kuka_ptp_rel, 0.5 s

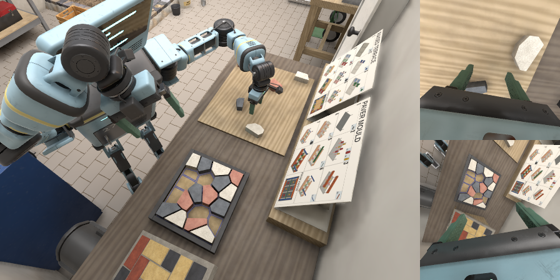R joints 157 8 -77 61 -62 102 -89, 471 12 495, 19 31 -93, 39 85 36, 110. L joints 97 97 -71 112 -88 89 32, 358 533 87, 1 0 -100, 29 -96 0, 72. Torso joints 412. Base. Camera 819 -101 927, -44 34 -83, 62 78 -1

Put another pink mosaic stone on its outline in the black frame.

R: PTP_REL {A1 0.13, A2 -0.11, A3 0.02, A4 -0.21, A5 0.01, A6 0.09, A7 -0.06}
L: PTP_REL {A1 3.39, A2 5.55, A3 -5.59, A4 -20.35, A5 1.36, A6 -0.83, A7 -37.68}
